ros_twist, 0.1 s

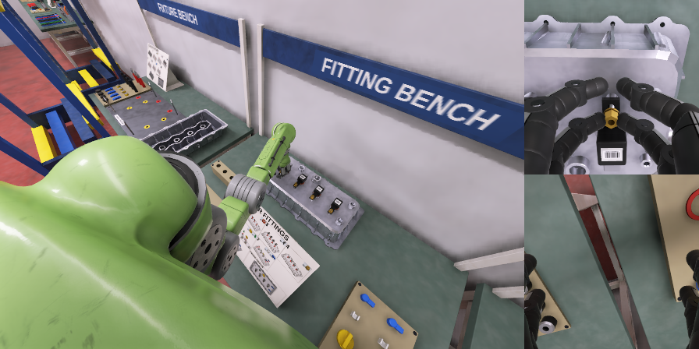R 147 -494 168, 0 0 -100, 42 91 0, 126, tips 18 -74 147, 18 74 147, -18 74 147, -18 -74 147. L 568 311 112, 0 0 -100, 14 99 0, 6, tips 19 11 147, 18 -11 146, -18 -12 147, -18 12 147. Base. Head 38 53. Camera 91 45 812, 47 37 -80, 61 -79 0

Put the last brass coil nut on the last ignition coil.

right_twist: {linear: {x: 0.000, y: 0.000, z: 0.000}, angular: {x: 0.00, y: 0.00, z: 0.00}}
right_gripper: {position: 0.126}
right_thumb: {thumb_x: 0.000, thumb_y: 0.000, thumb_z: 0.000}
right_index: {index_x: 0.000, index_y: 0.000, index_z: 0.000}
right_middle: {middle_x: 0.000, middle_y: 0.000, middle_z: 0.000}
right_ring: {ring_x: 0.000, ring_y: 0.000, ring_z: 0.000}
left_twist: {linear: {x: -0.002, y: -0.006, z: -0.035}, angular: {x: 0.00, y: 0.00, z: 0.00}}
left_gripper: {position: 0.007}
left_thumb: {thumb_x: 0.000, thumb_y: 0.000, thumb_z: 0.000}
left_index: {index_x: 0.000, index_y: 0.000, index_z: 0.000}
left_middle: {middle_x: 0.000, middle_y: 0.000, middle_z: 0.000}
left_ring: {ring_x: 0.000, ring_y: 0.000, ring_z: 0.000}
cmd_vel: {linear: {x: 0.000, y: 0.000}, angular: {z: 0.00}}
head: {pan: 0.00, tilt: 0.00}
